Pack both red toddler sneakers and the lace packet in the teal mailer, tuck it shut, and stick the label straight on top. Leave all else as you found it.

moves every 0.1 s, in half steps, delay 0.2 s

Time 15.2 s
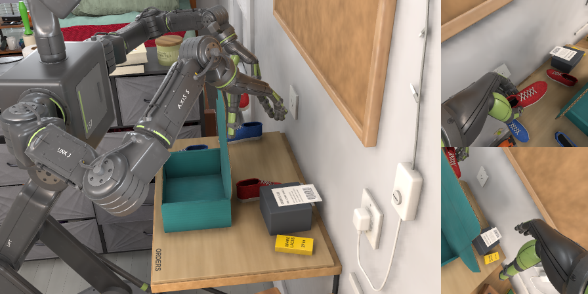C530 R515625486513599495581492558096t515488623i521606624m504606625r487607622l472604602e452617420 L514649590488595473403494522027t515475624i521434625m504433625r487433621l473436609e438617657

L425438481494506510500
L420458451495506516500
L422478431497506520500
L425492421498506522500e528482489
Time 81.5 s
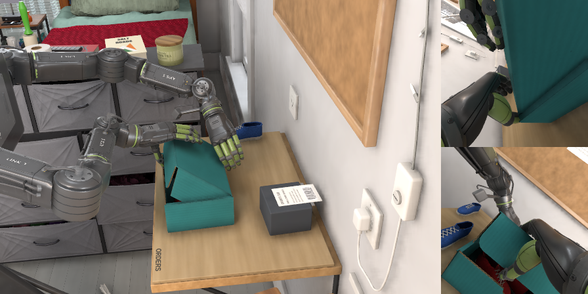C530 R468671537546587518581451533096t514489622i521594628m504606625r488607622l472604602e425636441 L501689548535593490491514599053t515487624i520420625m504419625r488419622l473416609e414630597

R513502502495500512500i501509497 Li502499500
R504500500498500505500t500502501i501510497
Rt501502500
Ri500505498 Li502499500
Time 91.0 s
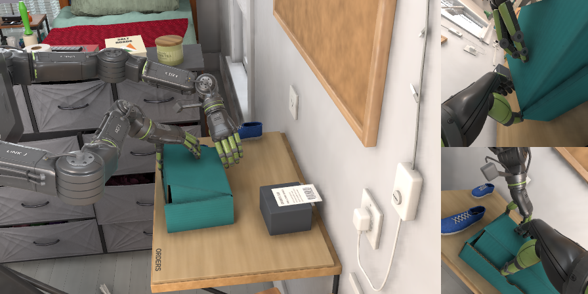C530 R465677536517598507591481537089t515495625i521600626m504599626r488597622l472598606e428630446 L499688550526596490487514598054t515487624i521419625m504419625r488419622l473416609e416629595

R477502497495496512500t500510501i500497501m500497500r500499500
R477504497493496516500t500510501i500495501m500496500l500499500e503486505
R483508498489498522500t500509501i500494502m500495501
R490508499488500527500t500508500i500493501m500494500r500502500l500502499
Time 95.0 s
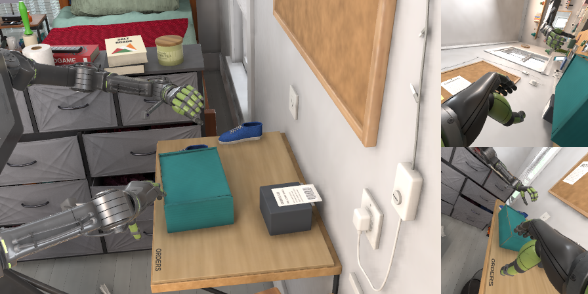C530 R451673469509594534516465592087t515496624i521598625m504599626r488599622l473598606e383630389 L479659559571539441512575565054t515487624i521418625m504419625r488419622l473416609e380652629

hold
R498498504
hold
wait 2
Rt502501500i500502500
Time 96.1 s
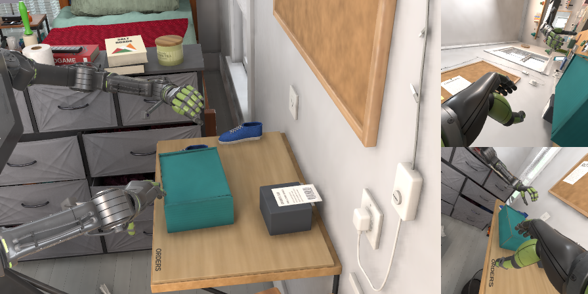C530 R451673470509594534516465592085t532504626i522606623m504603626r488601621l472598606e383630389 L479659559570539441512575565054t515487624i521418625m504419625r488419622l473416609e380652629

Rt483536476i502508491m500511491l494512489
Rt484515491m500506494r499506494l497505495
Rt492505498r500502497l499502497
Rl499502497 Lt500501500
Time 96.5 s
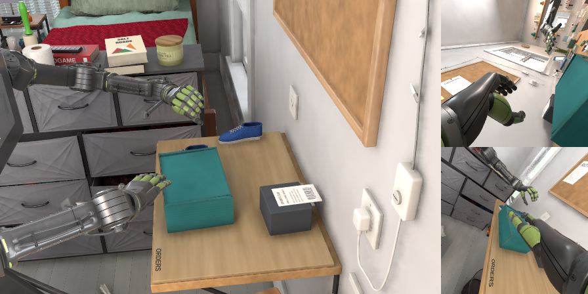C530 R451673470509594534516465592031t564599577i526642599m504648607r483642600l461620589e383630389 L479659559570539441512575565054t515487624i521418625m504419625r488419622l473416609e380652629

Rr500501499 Lt500505501i499494501m500508497r500503499
Lt500513501i498489501m500523485r500522490l502513500
Lt501516501i496481499m501535463r501537472l504532489
Lt500517499i495483498m502527457r502535457l507544465
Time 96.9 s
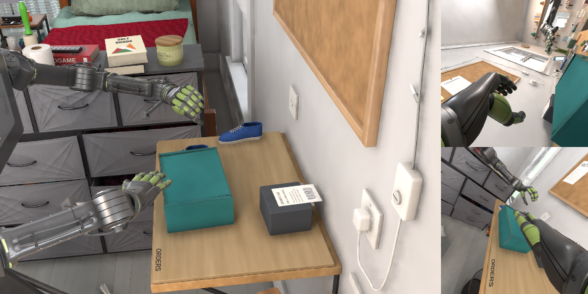C530 R451673470509594534516465592029t556604574i527643597m504653602r483644597l461621588e383630389 L479659559570539441512575565054t515488624i521418626m504419625r488419622l473416609e380652629

Lt500513497i497489497m502512469r502518460l504529454
Lt500507498l502510468
Lt500503499m500500495l500499485
hold
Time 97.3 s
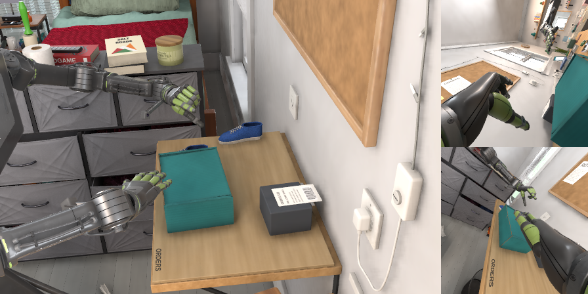C530 R451673470509594534516465592029t556604575i527643597m504653602r483645597l460621588e383630389 L479659559570539441512575565068t515509624i515397624m506456579r490461578l479462576e380652629

Lr500500498l500499497
Lr500500498
Lr500500498
hold
Lr500499499
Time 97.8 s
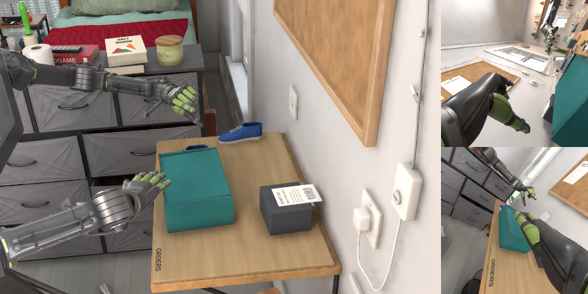C530 R451673470509594534516465592029t556604575i527643597m504653602r483645597l460621588e383630389 L479659559570539441512575565070t515512623i515399625m506456574r490461568l479461560e380652629

hold
Lr500499499
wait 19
B506501496
B516504489
B527506480
B537508474
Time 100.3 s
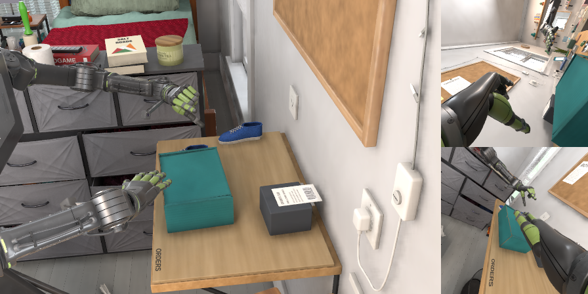C530 R451673469510593534516465592029t556604575i527643597m504653602r483645597l460621588e384631389 L480658559570539440513575565070t515512623i515399625m506456574r490460566l479461560e381652630

B545509469
B551510465
B553510462
B554510461
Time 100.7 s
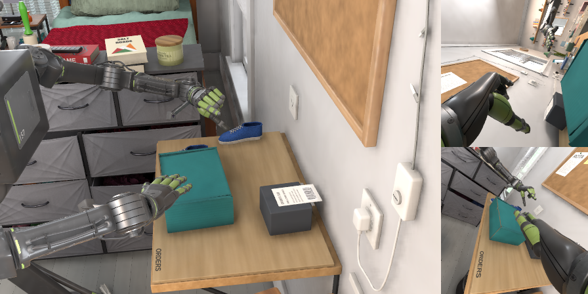C530 R464673465512594533524465591029t556604575i527643597m504653602r483645597l460621588e389631390 L501659551565539435518575563070t515512623i515399625m506456574r490460566l479461560e405652630

B550510464
B545509468
B538508473
B529506479
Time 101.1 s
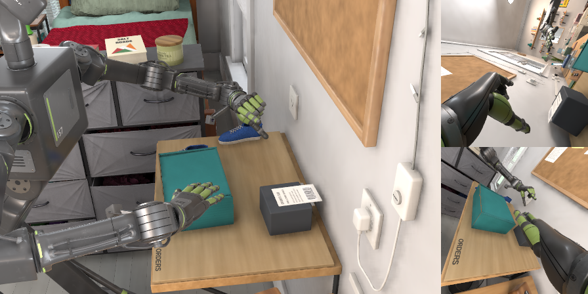C530 R481674457516594532534465587029t556604575i527643597m504653602r483645597l460621588e397631391 L527659538557539428525575561070t515512623i515399625m506456574r490460566l479461560e440652627

B519504486
hold
hold
hold
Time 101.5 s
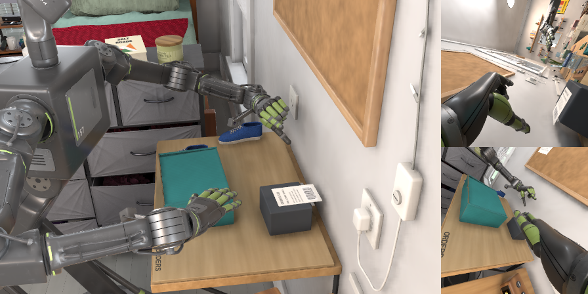C530 R488674452517594531539465585029t556604575i527643597m504653602r483645597l460621588e401630390 L539659531553539425528575559070t515512623i515399625m506456574r490460566l479461560e460652625

hold
hold
hold
hold
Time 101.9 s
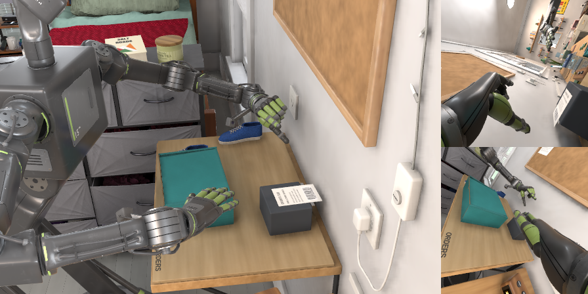C530 R487673452518594531539465585029t556604575i527643597m504653602r483645597l460621588e401630390 L537658531553539425528575559070t515512623i515399625m506456574r490460566l479461560e460652624

hold
hold
hold
hold
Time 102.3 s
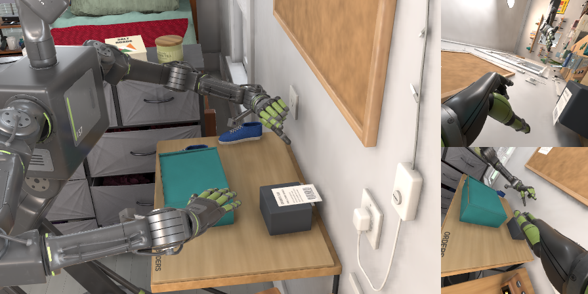C530 R488674452517594531539465585029t556604575i527643597m504653602r483645597l460621588e402630391 L538659531553539425528575559070t515512623i515399625m506456574r490460566l479461560e460652624

hold
hold
hold
hold
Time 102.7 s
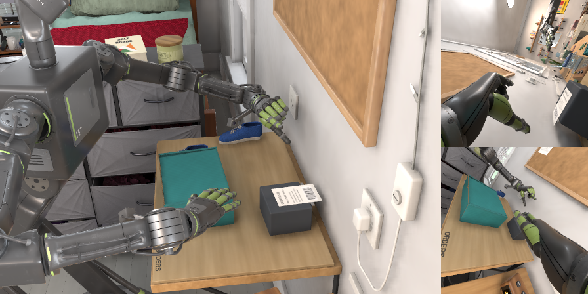C530 R488674452518594531539465585029t556604575i527643597m504653602r483645597l460621588e402630391 L538659531553539425528575559070t515512623i515399625m506456574r490460566l479461560e460652624

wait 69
L502504499t500488501i500506500
L507512496t500483501i500511500
L509522492t500485501
L513530490t500487500i500510500
L515532489t500486500i500512500
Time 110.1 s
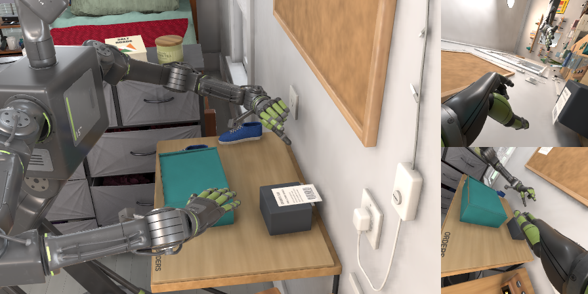C530 R487673452518594531539465585029t556604575i527643597m504653602r483645597l460621588e402630391 L539660531553539425528575559061t515505624i515403626m506456574r490460566l479461560e461653623

L517534490t500487500i500512500
L516536488t500489500i500511500
L516536488t500502500i500501500
L516532488t500496499i500506499m500500499r500500499l500500499
